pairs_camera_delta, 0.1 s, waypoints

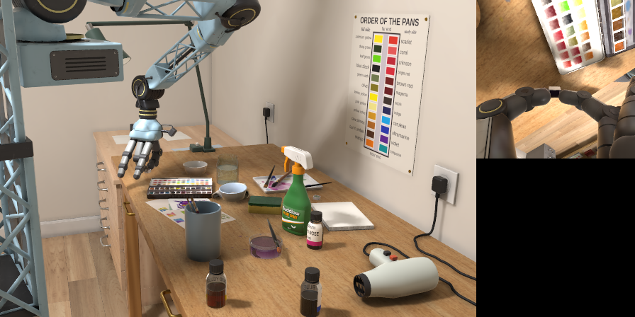R -307 38 1765, -5 98 20, -35 17 -92, 11, tips 0 -20 158, 30 119 162, 0 15 160, -30 114 165. Base. Camera 566, 1 -96 -27

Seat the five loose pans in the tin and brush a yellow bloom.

position x=+3 y=+0 z=-3 grip=-11 thumb thumb_x=+0 thumb_y=+1 thumb_z=-1 index index_x=+0 index_y=+0 index_z=+0 middle middle_x=+0 middle_y=-2 middle_z=-1 ring ring_x=+0 ring_y=+1 ring_z=+0 | base forward=+1 left=+0 turn_left=+0.0
